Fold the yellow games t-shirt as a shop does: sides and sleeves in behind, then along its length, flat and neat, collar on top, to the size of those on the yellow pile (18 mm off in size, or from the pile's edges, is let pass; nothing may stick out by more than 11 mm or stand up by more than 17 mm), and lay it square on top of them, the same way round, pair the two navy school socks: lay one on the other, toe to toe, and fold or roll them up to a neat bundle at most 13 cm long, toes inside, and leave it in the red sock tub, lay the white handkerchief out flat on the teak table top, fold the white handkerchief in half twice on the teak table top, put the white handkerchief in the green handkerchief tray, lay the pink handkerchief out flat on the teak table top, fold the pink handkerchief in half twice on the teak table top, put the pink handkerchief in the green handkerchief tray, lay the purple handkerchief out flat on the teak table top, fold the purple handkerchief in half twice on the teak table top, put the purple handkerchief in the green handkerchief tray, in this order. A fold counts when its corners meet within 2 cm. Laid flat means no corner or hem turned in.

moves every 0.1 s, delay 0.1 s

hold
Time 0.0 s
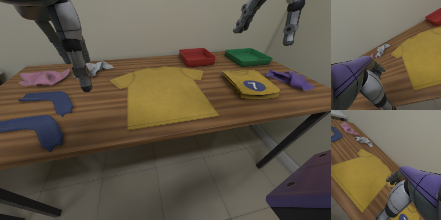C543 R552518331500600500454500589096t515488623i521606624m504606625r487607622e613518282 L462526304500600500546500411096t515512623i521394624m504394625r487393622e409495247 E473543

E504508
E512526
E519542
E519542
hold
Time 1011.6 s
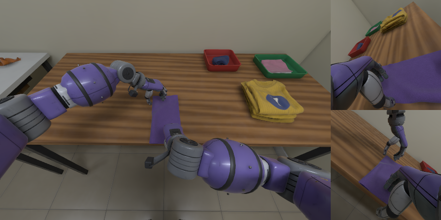C552 R503618302498599510489490599050t515515624i520579626m504580626r487580621e580588264 L488614353504600505412506453050t515485624i521421626m504421625r487421621e417559288 E500552

R516502493515493503500 L484493466507492488500
R516502493515493503500e531489479 L484494462507492488500
R515502494515493502500e528487480 L485496461507492488500
R513502495515493503500e524488480 L487497460507492487500
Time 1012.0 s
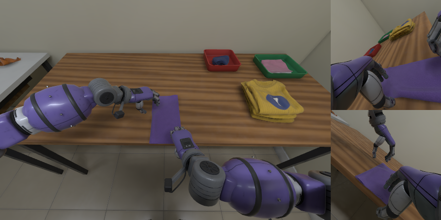C552 R510618300492595531480468592050t515515624i520579626m504580626r487580621e593584255 L482610338520596517421526445050t515485624i521421626m504421625r487421621e398561272 E500552

R509503497515493504500e520490481 L490498461508492487500
R507505498515493504500e516492483 L494501461509492488500
R506505499514494505500 L498502463510491488500
R504506500512494505500 L501506466510491489500e502529443
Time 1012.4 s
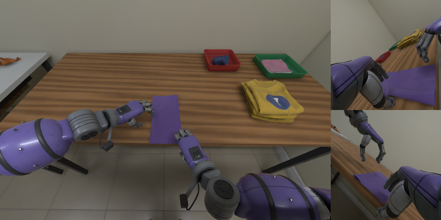C552 R513619299483585550473447581050t515515624i520579626m504580626r487580621e602580247 L479609322534588532434547441050t515485624i521421626m504421625r487421621e388566251 E500552

R504508500512494505500 L502509465510492490500e511531438
R504509500511495505500 L504511466511492491500e523536430
R503509501512494506500 L503515466511491491500
R503509501512494506500 L502518471511490491500
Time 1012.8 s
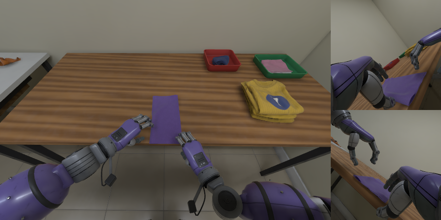C552 R514622299472574562472432568050t515515624i520579626m504580626r487580621e605578242 L480612308542576550450565443050t515485624i521421626m504421625r487420621e392580224 E500552

R503509500512494505500 L501519478511490491500
R501508500511495504500 L501519487509492494500
R500507501509496504500 L503520494506494496500
R499506503506497503500 L505520499505495496500
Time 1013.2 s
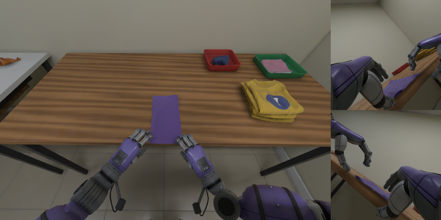C552 R515625300462560570472420553050t515515624i520579626m504580626r487580621e605579240 L481618300543563565465578448050t515485624i521421626m504421625r487420621e412590197 E500552

R499505503 L507519501504496497500
R499504504 L508517502503497498500
R498503505 L507513503502498499500
R497503506 L505509504501499499500
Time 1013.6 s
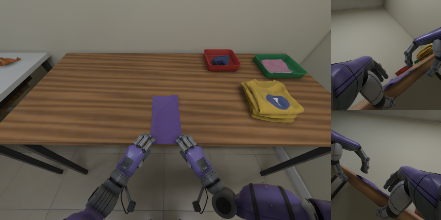C552 R514627301459557572472417549050t515515624i520579626m504580626r487580621e603581241 L484625301542557571471582451050t515485624i521421626m504421625r487420621e426595192 E500552

R497503505 L503506506
R497503504 L502504508
R497502504 L502503508
R498501503 L501502505
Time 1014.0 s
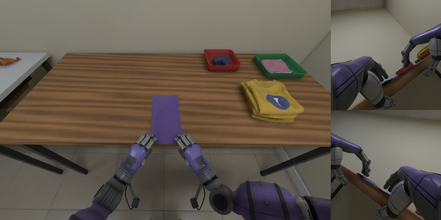C552 R513628303459557572472418549050t515515624i520579626m504580626r487580621e602582242 L485628303542556571471583451050t515485624i521421626m504421625r487420621e429597195 E500552

hold
hold
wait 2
R500501502 L503502501
R500503504501500500500 L505504502501500500500
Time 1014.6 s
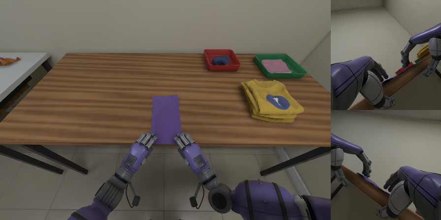C552 R513628304459557572472418549050t515515624i520579626m504580626r487580621e601582243 L485628304542556571471583451050t515485624i521421626m504421625r487420621e429598196 E500552

R500505503 L504505502
R500506501t500503500i501498500m500497500r500497500 L501506501t500498500i500503500m500502501r500502500
R499503499t500507499i500496499m500497499 L500503500t501495499m500501500r500505500
R499499499t500502500i500498500r500498500 L500499499t501486498i500508499m500504500r500505500
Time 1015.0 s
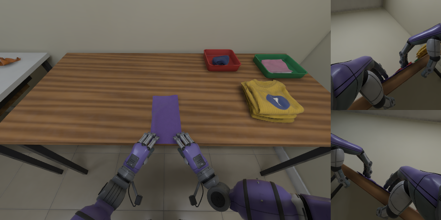C552 R512630305459556572472417549049t515515625i521579626m504579626r488580621e600583243 L487630305542556572471583452049t515485624i521421626m504421625r487421621e431599197 E500552

R499498498t500505500i500497500m500497500r500494500 L501498498t500497500i500505500m500505500
R500498498t501516497i500490499m500494499r500494500 L501498498t500491499i500507499m500504499r500504500
R500497499t500504500i500496500m500496500r500496500 L501498498t499503501i500502500m500502500r500502500
R499497499t500502500i500495500m500495500r500496500 L501498498t500499501i500506500m500505500r500505500
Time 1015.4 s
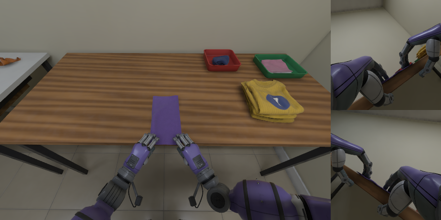C552 R512629304459556572472417549037t515523624i521575625m504575625r488573621e600583243 L487629304542556572471583452037t515477624i521425626m504425625r488426621e431599196 E500552

R499498498i500496500m500496500 L501498499t500500501
R499498498t500501501i500495500m500496500r500495500 L501497499t500497500i500506500m500505500r500505500
R499498499t500502500i500495500m500495500r500496500 L501498498t500496500i500506500m500505500r500504500
R499497499t500503500i500495500r500495500 L501498498t500496500i500506500m500505500r500505500
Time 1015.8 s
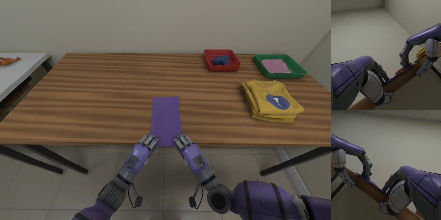C552 R512628304459556572472417549029t515526624i521570625m504570625r488569621e601583242 L488628304542556572471583452030t515475624i521430626m504430625r488431621e431598195 E500552

R499497498t500504500i500495500m500495500r500496500 L501498499t500496500i500506499m500505500r500504500
R500497498i500494500m500495500r500495500 L501497499t500495499i500506499m500502500r500505500
R500498499t500503500i500494500m500495500r500495500 L501497498t501481494i499513496m500506498r500505500
R499498499t500504500i500494500m500495500r500495500 L502497498t500497500i500505500m500505500
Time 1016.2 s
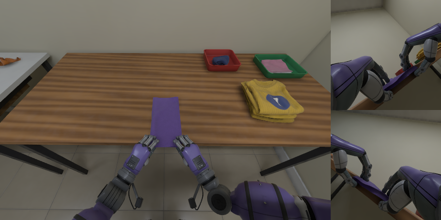C552 R512627303459556572472417549019t515529624i521564626m504564625r488563622e601582242 L488627303542556572471583452020t515470624i521435626m504435625r488437622e431598195 E500552

R499497499i500493499m500495500r500495500 L501498499t500501501i500504500r500505500
R499497499t499504500i500493499m500495500r500495500 L501499500t499505503i500502501m500503501r500505500
R499498500t499504500i500493500m500495500r500495500 L501498501t500500501i500504500m500505500r500505500
R499499501t500504500m500495500r500495500 L501498501t500497501i500505500m500505500r500505500
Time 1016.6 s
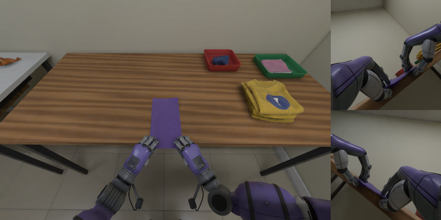C552 R511626303459556572472417549009t515533624i521557626m504558625r488557622e601582242 L488626303542556572471583452010t515466624i521441625m504440626r488443622e431598194 E500552

R500499501t500504500i500493499m500494500r500495500 L500498501t500495500i500506500m500506500r500505500
R500499500t500505500i500492498m500494500r500495500 L500498500t500495500i500506500m500506500r500505500
R500499500t500506500i500492498m500493499r500495500 Lt500494499i500507499m500506499r500505500
Rt500507499i500497499m500493499 L500499499t500494500i500508498m500507499r500504500
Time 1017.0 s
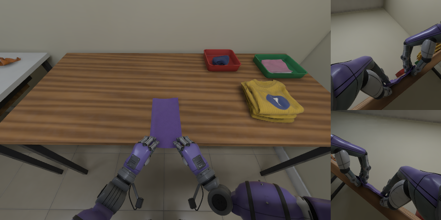C552 R511625303459556572472417549003t515536625i521553626m504554627r487551622e601582242 L489625303542556572471583452002t515462625i521445626m504445626r487449622e431598194 E500552

R501500499t501512496i499493497m501494497 Lt500492500m500508499
Rt503530488i498483493m502489494 Lt501480493i499513495m501508496
Rt506544476i497475487m502484491 Lt504462481i497523490m502514492
R500502500t507548471i497472485m501482490 Lt506448469i495531483m503520488
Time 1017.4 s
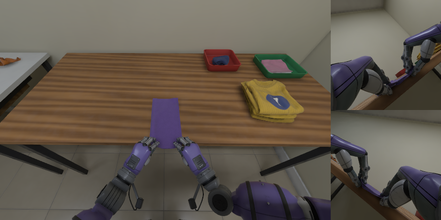C552 R511624303459556572472417548000t514537625i520550625m504553627r487547622e602582242 L489625303542556572471583452000t516462627i522447626m503447628r487452622e430597194 E500552

Lt506449470
Lm500520490
Rm500480489
Li495531483
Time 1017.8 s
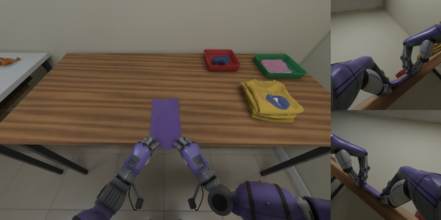C552 R511624303459555573472417548000t513540625i522549625m505554627r487547622e602582242 L489624303542555572471583453000t516461626i522448626m502447627r487453622e430597194 E500552

R501502499 L499501500
R501500499 L499500499
R500499499e502497503 L499499499
R500497499499500500500 L499497499499500500500
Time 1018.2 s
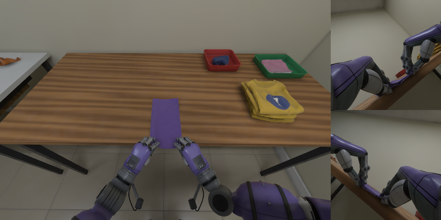C552 R511623302459556572472417548000t513540624i522549625m505553627r487547622e602582242 L489624302542556572471583452000t516461626i522448626m503448628r487453622e430597194 E500552

R501493501496500500500 L500493501496500500500
R500488503493500500500 L500488503493500500500
R500485505491500500500 L500484504491500500500
R500484506490500500500 L500483506490500500500
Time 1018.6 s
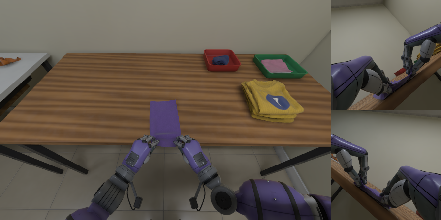C552 R511620303459561568472421554000t513541624i522549625m505553627r487547622e604579243 L489620303542561568471579447000t516460626i522448626m503453626r487453622e427597194 E500552

R500483509488500499500 L500482509488499501500
R500483512485500499500 L500482512485499502500
R500483516483500499500 L500483516483500502500
R500483519482500498500 L500483519482500502500
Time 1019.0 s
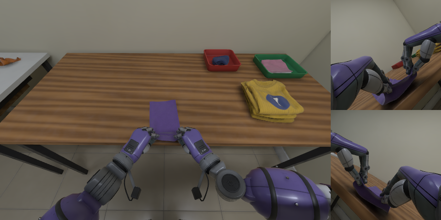C552 R511614307460573555471433569000t513541624i522549625m505553627r487547622e607574245 L489613307540573555471567432000t516460626i522448626m503453626r487453622e417596204 E500552

R499484521482500498500 L499485521482500502500e479494557
R499487521482500498500 L499487522482500502500e485493557
R500490522482501498500 L499489522483500502500e493493553
R500492522482501498500 L500491522483499502500e500493549
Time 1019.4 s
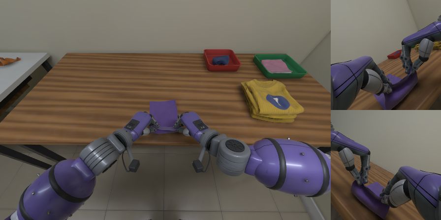C552 R511608315462586534470454583000t513541624i522549625m505553627r487547622e608566256 L489608315538586534469546417000t516459626i522448626m503453626r487453622e408594227 E500552

R500493522483501498500 L500493522483499502500
R499494522484501498500 L500494523484499503500
R499495523484501498500e491477528 L500495524485499503500
R499496523484501498500 L500496523485499502500
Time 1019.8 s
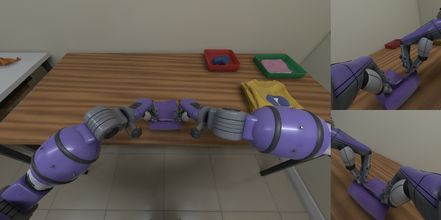C552 R510605324465593513470476592000t513542624i522549625m505553627r487547622e606558268 L489605324535593513469524408000t516459626i522447626m503453626r487453622e409591247 E500552

R500497523484501497500 L500497523485499502500
R500499522485501497500 L500498523486499503500
R500501522488501498500 L500501522488499503500
R499503522490502498500 L500503522490499502500
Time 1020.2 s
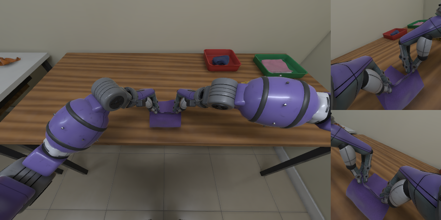C552 R510605333469595493471498596000t513542624i522549625m505553627r487547622e601549278 L489604333531595493470503405000t516459626i522447626m503453626r487453622e415587262 E500552

R499506521491502498500t508543473 L500505522491499502500
R500508521491501498500 L500507522491499502500
R500509521491501498500 L500509520491499502500
R500510521491501497500m501481489 L500510520492499502500
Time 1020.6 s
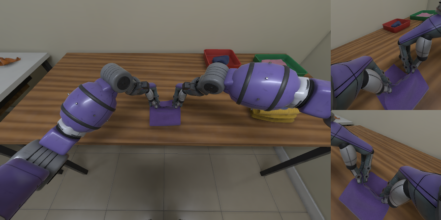C552 R510607341471594480473512595000t513542624i522549625m505553627r487547622e594547285 L489607341529593480472488405000t516459626i523447626m503453626r487453622e421583272 E500552

R500511519491501497500e479498514 L500511519492499503500
R500510518492501498500e479498513 L500511518492498503500
R500508515494501498500 L500508515493498502500
R500507511496501499500m503482490 L499506511496499501500
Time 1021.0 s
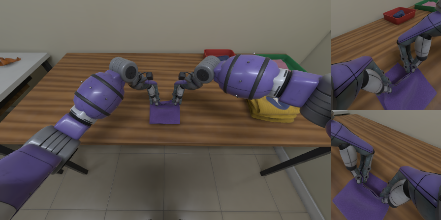C552 R510612349474591468474525593000t513542624i522550625m503551627r487547622e585547291 L489612349526591468474475407000t516459626i523447626m503453626r487453622e428579280 E500552

R500505507498501499500t508543473i495472484 L499504507498500501500
R500503504 L500504504
R500501502 L500502502
R500501501500500500500i495472484
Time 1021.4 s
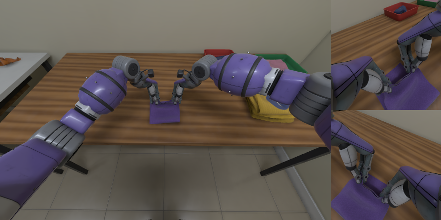C552 R510613352474590466475528593000t513542624i522549625m503551627r487547622e580547293 L489613351526590465474472408000t516459626i523447626m503453626r487453622e431577283 E500552

hold
hold
hold
R499501502499500499500 L499501502499499500500
R498502504 L498503504498499501500
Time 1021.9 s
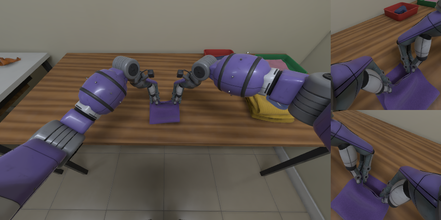C552 R510614352474590466475528593000t513542624i522549625m503551627r487547622e580548293 L488613352526590466475472407000t516459626i523447626m503453626r487453622e431577283 E500552

R497504506498499499500 L497505505498499501500
R497506507497499499500 L496506505497498501500
R497507507497499499500 L496507505497497501500
R497508506497499499500 L497508505497498501500
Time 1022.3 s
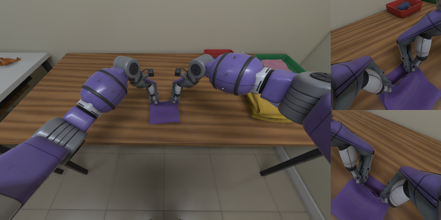C552 R509615354476589462475532591000t513543624i522550625m503551627r487547622e576548295 L487616354526589463477468408000t516458626i523447627m503453626r487453622e433576284 E500552

R498509505497499498500 L497509505497498501500
R498509504498499498500 L498509504498498501500
R498508503498499499500 L498508503498498501500
R499506502 L499506501498499501500
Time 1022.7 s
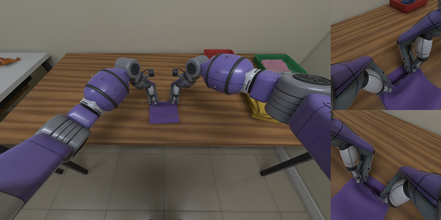C552 R508619356478588458474536590000t513543624i522550625m503551627r487547622e570550296 L486619355526588460481464409000t516458626i523447627m503453626r487453622e435575285 E500552

L499503501499499501500
R500501500500500499500
hold
hold
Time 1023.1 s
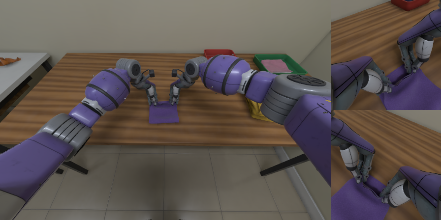C552 R507620356479588457474537589000t513543624i522550625m503551627r487547622e568551297 L486620356525588459482463409000t516458626i523447627m503453626r487453622e436574286 E500552

R500499502507499500500 L500500501507501501500t505452471m502513491
R500499503513497500500t506532483i497481490m502489493r500503500 L501499502513502501500t503464481i496523489m502507494r500497500
R499499502514497501500t503510495i499499498m501501496r500508500 L501499502514503501500t500488494i498504497m501495498r500492500
R499499503513498501500t502501500i499500499m501500498r500504500 L501499503513503501500t498497498i498504498m500498499r500496500
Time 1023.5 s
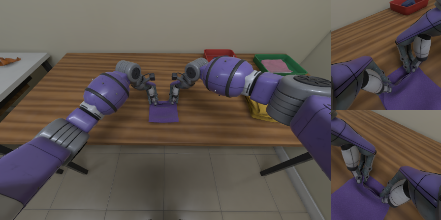C552 R507620358480592468472526592000t513543624i522551626m502552627r488549622e571551296 L486620357524592470480474405000t517458625i523446627m505451626r487451622e434577284 E500552

R499499503511498501500t502493501i499506500m502505499r500507500 L501499503511502500500t498506499i498498498m499493499r500493500
R499499502511498500500t503493501i499503499m502502499r500503500e510497497 L501499502511502500500t498504499i499502498m499496500r500498500
R498499500510498500500t503488501i499509499m501509499r500509500 L501498501511502500500t498510499i499495498m499490500r500493500
R498498500510498501500t501497500i500503500m500502500r500503500 L501499501510502501500t499505500i500497500m500496501r500497500
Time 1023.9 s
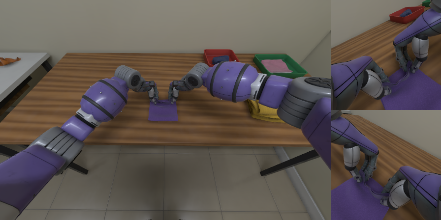C552 R507620359480597483469510595004t515537624i521556625m505556625r487556622e576551294 L487620358522596485477490403002t515461624i521445625m504444625r487445622e430580279 E500552

R499499501509498501500t499494500i500506500m499506500r500507500 L501499502509501501500t500508501i500492501m500493501r500492500
R499499502509498501500t499498500m500503501r500504500 L502499501509501500500t501504501i500495501m500497500r500495500
R498499502t499492500i500508500m500508500r500509500 L502499502506501500500t501508500i500491500m500492499r500490500
R499500502502500500500t500492500i500508500m500508500r500508500 L500500503t500508500i500492500m500492500r500491500
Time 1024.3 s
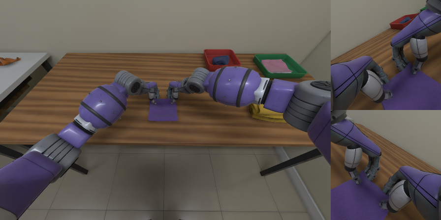C552 R506619360479598495466497594017t515531624i521563625m504563625r487563622e579552292 L487619359521598498475503403018t515470625i521437625m504437625r487437622e428583276 E500552

R499501505 L500501505
R500502507i500503500 L500502506t500503500
R500501508 L500502508
R499501509 L500502509
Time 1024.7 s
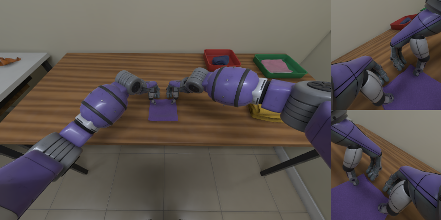C552 R506620362479598496466496594031t515524624i521570625m504570625r487571622e578552292 L487620362521598498475504403032t515476624i521430625m504430626r487429622e429582277 E500552

R499502508 L500501508
R500502507 L499501507
R500501504 L499501504
hold
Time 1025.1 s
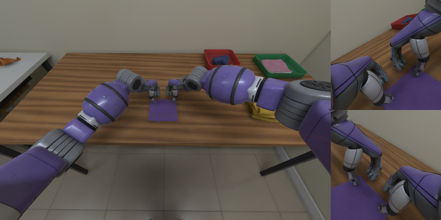C552 R506620366479598496466497594032t515523624i521570625m504570625r487571622e575552294 L487620365521598498475504403032t515476624i521430625m504430626r487429622e431581279 E500552

hold
R501497500t500499500i500501500m500501500r500501500 L500498500
R502494500t500498500i500502500m500502500r500502500 L500495501
R502492501 L499492501
R501491500t500498500i500502500m500502500r500502500 L498491501
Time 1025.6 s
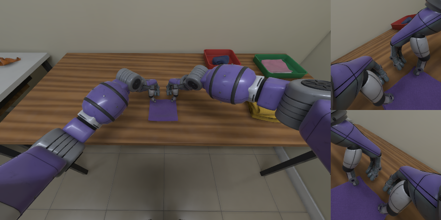C552 R506619366479598496466496594033t515523624i521571625m504571625r487572622e576552294 L487619365521598498475504403032t515476624i521430625m504430626r487429622e431581279 E500552

R501489500 L497490500
R501488500t500498500i500502500m500502500r500502500 L497489499
R501489500 L496487499e492494502
R501489500t500498500i500502500m500502500r500502500 L494486499t500502500i500498500m500499500r500499500
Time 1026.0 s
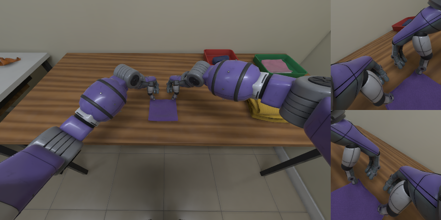C552 R506615366479598496466496594037t515521624i521573625m504573625r487574622e577550294 L486615365521598498475504403032t515476624i521430625m504430626r487429622e430580280 E500552

R500490498499502498500e501490502 L492485497502502501500
R499491496499504497500t500498500r500502500 L490483494504504502500t500502500i500498500m500498500r500498500
R497491493499506496500i500501500m500501500r500501500 L485481490505505502500t500502500
R497492488499507495500t500498500i500501500m500501500r500501500 L481481487505505503500t500502500i500498500m500497500r500498500
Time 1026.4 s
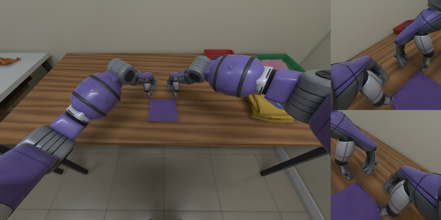C552 R507610365481598496469498595041t515519624i521575625m504575625r487576622e578547294 L482609364520598501473506404035t515478624i521428625m504428626r487428622e425578279 E500552

R497491484499506495500i500501500m500501500r500501500 L477481484505505503500t500502500i500498500r500498500
R496492481498506495500t500498500i500502500m500502500r500502500 L473480481505506502500t500502500i500498500r500498500
R495493477498506495500 L469480478505505502500t500503500i500498500m500498500r500498500
R494493474498506495500 L467480476504505502500i500498500r500498500
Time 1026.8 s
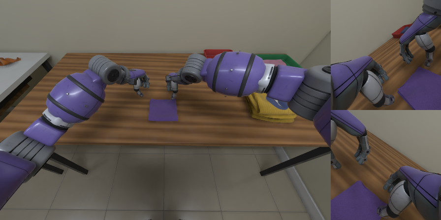C552 R506607359487599496478501598044t515517624i521576625m504576625r487577622e578545294 L473600357516598508465513407039t515480624i521426625m504426626r487425622e413576273 E500552

R494494474499506495500e499494502 L466481475504505502500t500503500i500498500m500498500r500498500
R494496473499506495500t501499500i500501500m500501500r500501500e497494503 L465481474504505502500i500498500m500498500r500498500
R494497472498505496500e497497502 L465483474503504502500t500502500i500498500r500498500
R494497473498505496500t500498500i500501500m500501500r500501500e496498502 L467483475503503502500t500502500i500498500m500498500r500498500
